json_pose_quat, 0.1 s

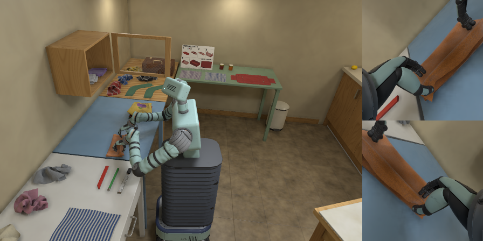R 487 -232 28, 5 0 -100, 100 3 5, 30, tips 12 18 105, 18 60 105, 3 61 105. L 489 -54 33, 11 -7 -99, -99 12 -11, 37, tips 13 -15 104, 18 -63 105, 3 -64 105. Base. Camera 143 1404 1227, -5 -84 -54, -100 3 5
{"right": {"position": [0.487, -0.232, 0.028], "rotation": [0.020, 0.696, 0.718, 0.018], "gripper": 0.030, "thumb": [0.012, 0.018, 0.105], "index": [0.018, 0.060, 0.105], "middle": [0.003, 0.061, 0.105]}, "left": {"position": [0.489, -0.054, 0.033], "rotation": [0.016, -0.660, 0.748, -0.062], "gripper": 0.037, "thumb": [0.013, -0.015, 0.104], "index": [0.018, -0.063, 0.105], "middle": [0.003, -0.064, 0.105]}, "base": [0.000, 0.000, 0.000]}

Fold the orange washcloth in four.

{"right": {"gripper": 0.031, "index": [0.018, 0.061, 0.105]}, "left": {"position": [0.491, -0.053, 0.027], "rotation": [0.008, -0.668, 0.743, -0.050], "index": [0.018, -0.064, 0.105], "middle": [0.003, -0.065, 0.105]}}
